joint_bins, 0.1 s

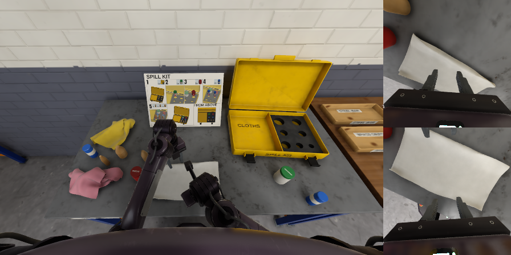R joints -5 23 -59 125 27 -94 3, 286 -13 70, 17 10 -98, 53 -85 0, 45. L joints 5 -7 -16 99 9 -114 -139, 421 72 71, -18 -11 -98, 52 -85 0, 45. Torso joints 841. Base. Head 0 52. Camera 128 0 696, 62 0 -78, 0 -100 0

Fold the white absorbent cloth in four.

135 127 122 123 131 130 143 105 130 127 126 123 124 131 123 105 128 128 128 128 128 128
